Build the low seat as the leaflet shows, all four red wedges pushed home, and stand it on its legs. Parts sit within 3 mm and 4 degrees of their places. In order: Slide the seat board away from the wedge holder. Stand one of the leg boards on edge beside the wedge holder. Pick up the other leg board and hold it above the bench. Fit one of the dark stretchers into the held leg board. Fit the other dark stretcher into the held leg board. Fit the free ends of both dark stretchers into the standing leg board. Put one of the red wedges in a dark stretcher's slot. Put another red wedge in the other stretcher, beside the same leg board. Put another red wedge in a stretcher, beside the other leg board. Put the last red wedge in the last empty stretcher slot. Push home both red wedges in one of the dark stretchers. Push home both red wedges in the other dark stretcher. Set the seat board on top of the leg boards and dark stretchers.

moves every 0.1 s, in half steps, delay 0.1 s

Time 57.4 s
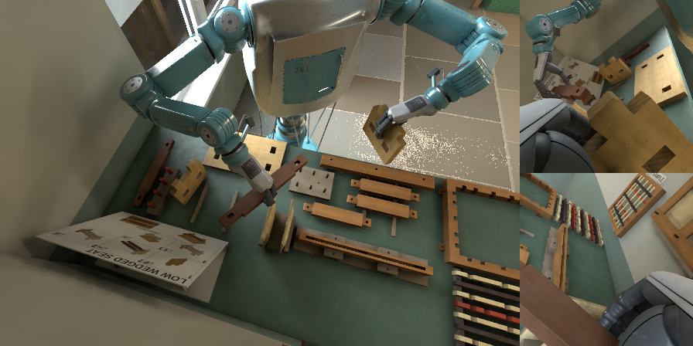C564 R495655312505600494564492423037t515518624i520569626m504570625e415623369 L586656359486599493596515525015t515468624i521438625m504438625e658628421

R538500524500538500500
R538500524500538500500
R531500520500532500500
R523498516499524499500
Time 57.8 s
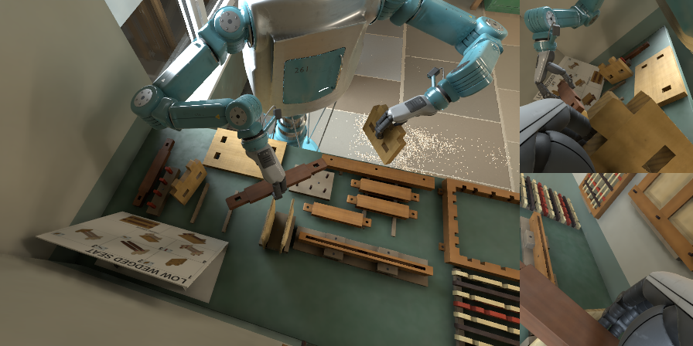C564 R503655317503600493540492409037t515518624i520569626m504570625e423627362 L586656359486599493596515525015t515468624i521438625m504438625e658628421

R512498511
R504500504500504500500
hold
R500500500
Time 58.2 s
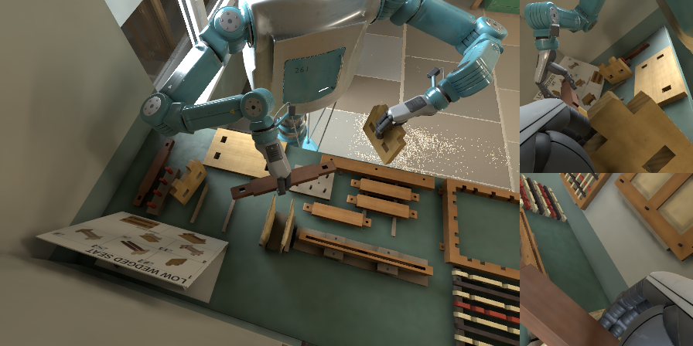C564 R506655319503600491529491405037t515518624i520569626m504570625e428629359 L586656359486599493596515525015t515468624i521438625m504438625e658628421

B500500499
B500500493
B499501481
B498502468
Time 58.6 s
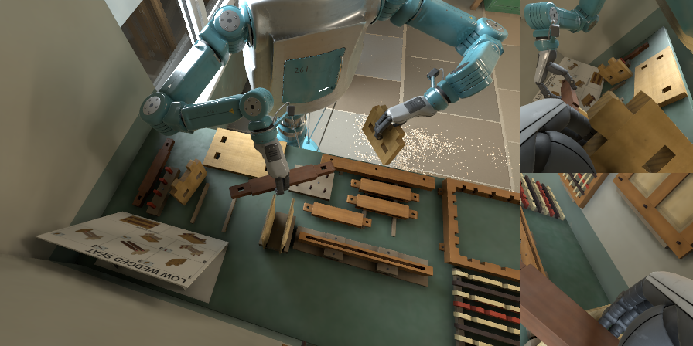C564 R504655320503600491528491404037t515518624i520569626m504570625e427629360 L585656358486599493596516524015t515468624i521438625m504438625e658628420

B498502456
B498503446
B497503438
B497504432
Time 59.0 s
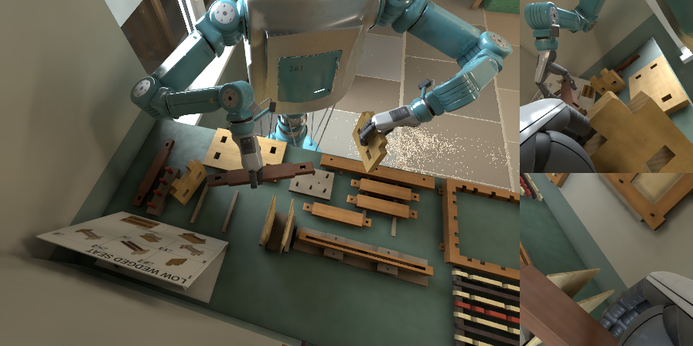C564 R487655326501600491514491401037t515518624i520569626m504570625e417629374 L572656351485599495598516509015t515468624i521438625m504438625e654628404

B497504429
B496504428
B496503429
B497503433
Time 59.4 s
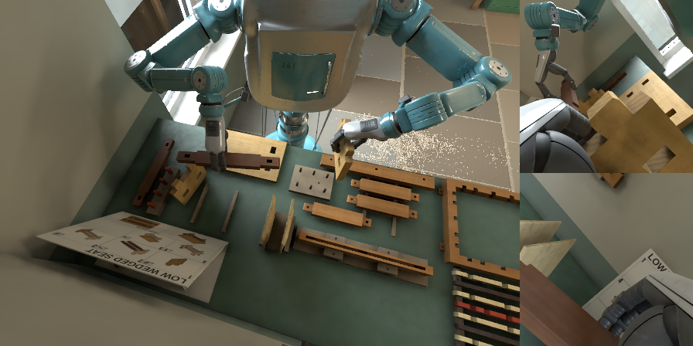C564 R462655340499600491491491401037t515518624i520569626m504570625e406629402 L551656346484599499598515487015t515468624i521438625m504438625e643628379

B498503439
B498503448
B498503459
B498502471
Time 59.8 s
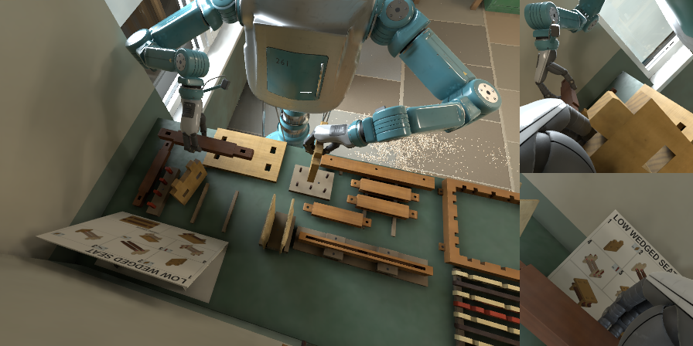C564 R445655355498600491474491404037t515518624i520569626m504570625e401629428 L534656345484599502594515470015t515468624i521438625m504438625e629628360

B499501483
hold
hold
hold
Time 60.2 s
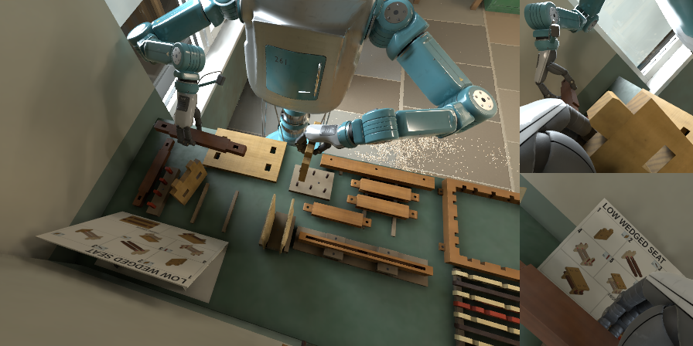C564 R442655359497600491469491405037t515518624i520569626m504570625e400629436 L530656345484599502593515466015t515468624i521438625m504438625e624628354

hold
hold
L480512495500498500500
R503500497 L458524489501496499500
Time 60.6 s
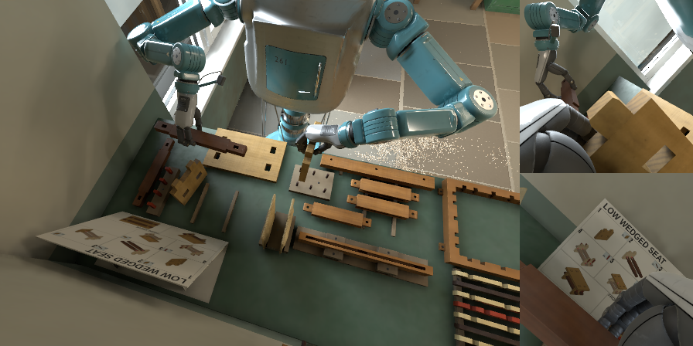C564 R442655359497600491470491405037t515518624i520569626m504570625e400629436 L530656345484599502593515466015t515468624i521438625m504438625e624628355

R510506477500496497500t502516497i500489497m500496499 L443532486503494500500t501485495
R520514457498494493500t502515498 L437534483503494500500t500486496
R533528446498492493500 L445534486503494500500
R543542444497492494500i500490497 L456526489500494500500m500505499
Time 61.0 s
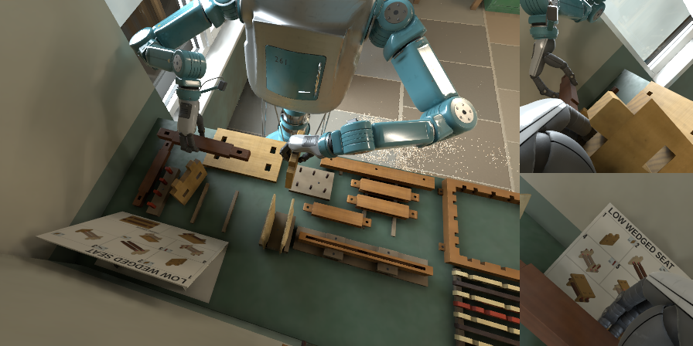C564 R445657352501600491472491404037t516517625i521569626m504570625e402631432 L517664342485599504594515470015t515468624i521438625m504438625e615633350

R546550458m500497499 L469518493500496500500t501486496
R548552476 L480510495
R549546485499500499500 L491504498
R546532488
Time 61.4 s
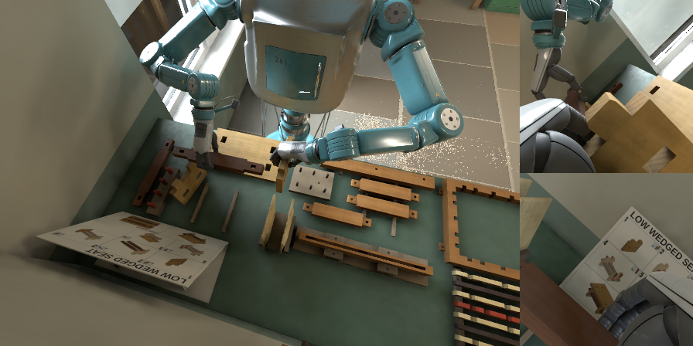C564 R455668344503599490475491404037t516517625i521569625m504570625e408639424 L511667340485599504595515472015t515469624i521438625m504438626e608635349

R539516490
R531504493 L500498500
R517498496
hold
